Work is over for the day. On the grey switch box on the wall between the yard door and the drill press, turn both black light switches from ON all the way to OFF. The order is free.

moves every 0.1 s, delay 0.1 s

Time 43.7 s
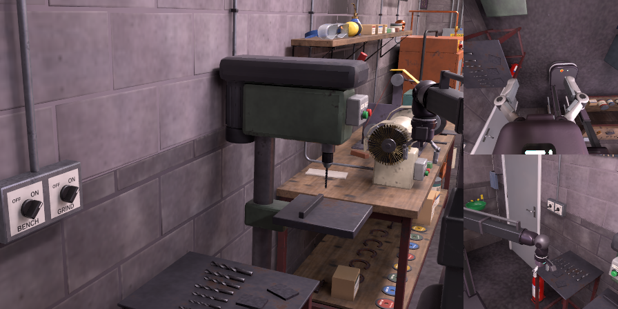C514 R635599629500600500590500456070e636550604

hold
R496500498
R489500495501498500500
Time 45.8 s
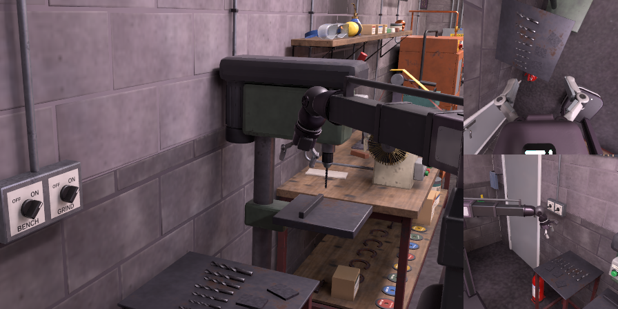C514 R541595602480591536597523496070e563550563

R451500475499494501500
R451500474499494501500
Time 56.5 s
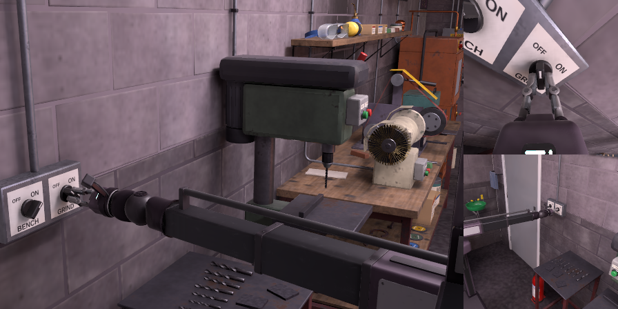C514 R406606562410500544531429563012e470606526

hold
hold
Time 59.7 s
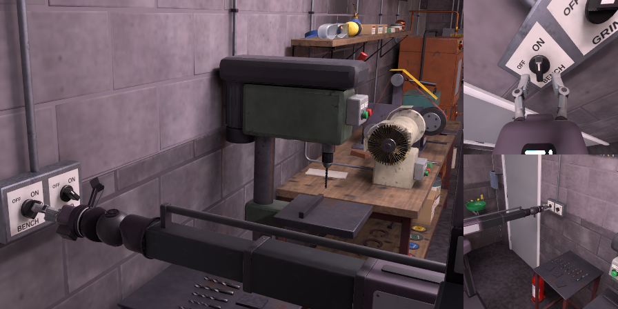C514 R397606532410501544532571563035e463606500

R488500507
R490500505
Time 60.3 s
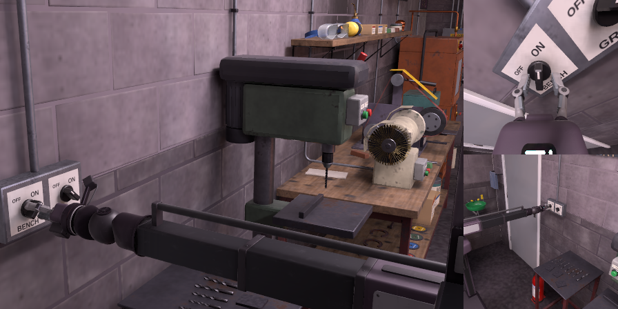C514 R393606535410501544532571563035e459606502

hold
hold
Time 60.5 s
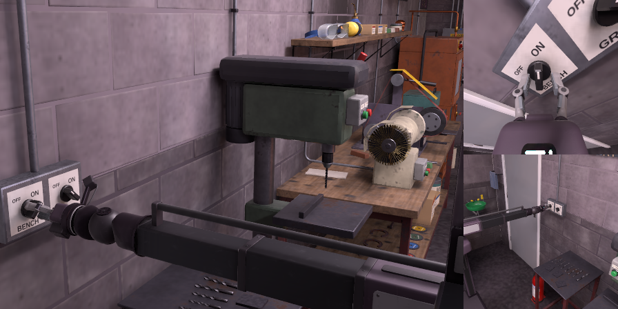C514 R393606535410501544532571563031e459606502

hold
hold
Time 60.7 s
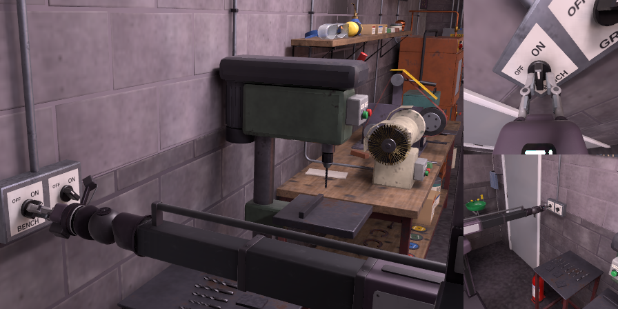C514 R393606534410501544532571563013e459606502

hold
hold
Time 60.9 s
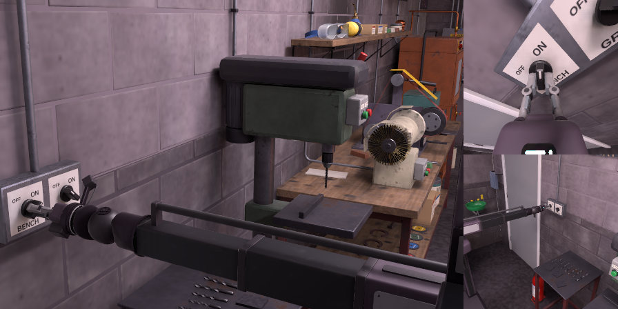C514 R393606534410501544532571563012e458606502

R501501502506500497500
R501501502515500493500
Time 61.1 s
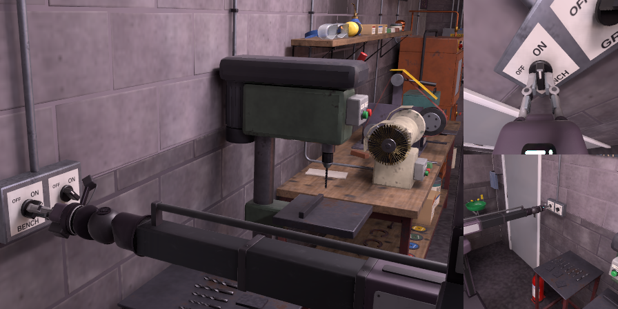C514 R393606534410501544532570564012e458606502

R501501502526500487500
R501501502536500482500
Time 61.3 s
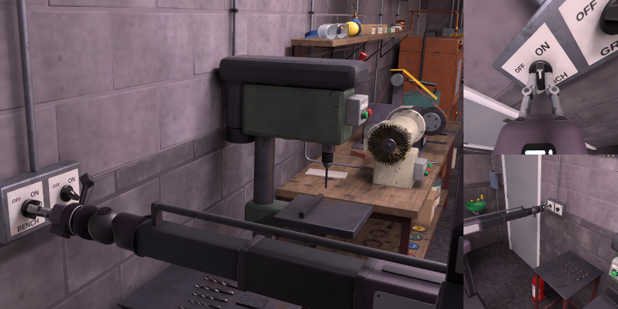C514 R393606534410501544536558573012e458606502

R501501502541500479500
R501501502542500479500
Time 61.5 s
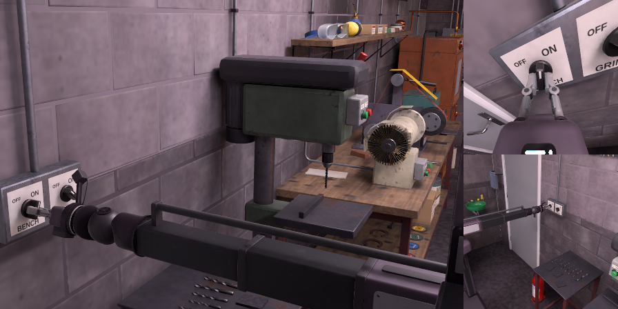C514 R393606534410501544543528586012e458606502

R501501501542499479500
R501501501542499479500
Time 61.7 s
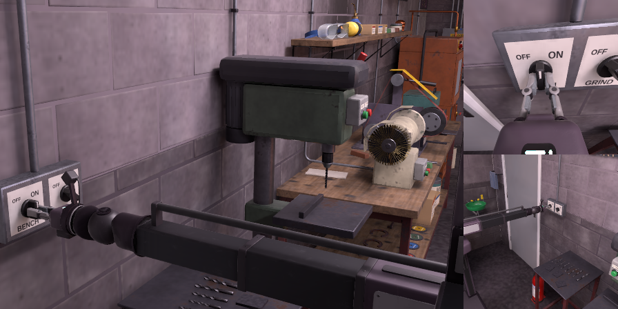C514 R393606535410501544544494589012e458606502

R501501501539499480500
R500501501532499484500
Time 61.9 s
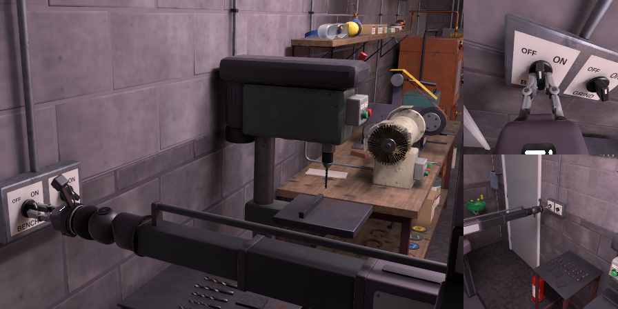C514 R393606535410501544541460582012e458606502

R500501501524499488500
R500501500517499491500
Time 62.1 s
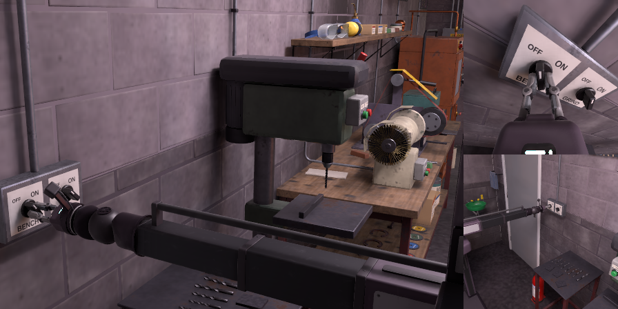C514 R393606535410501544535439571012e458606502

R500501500511500494500
hold
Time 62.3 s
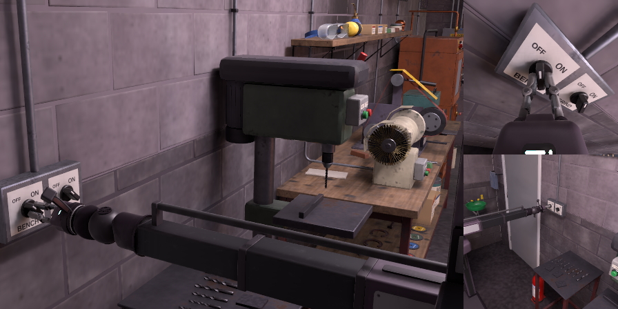C514 R393606535410501544531430564012e458606502

hold
R499501500500500500500
hold
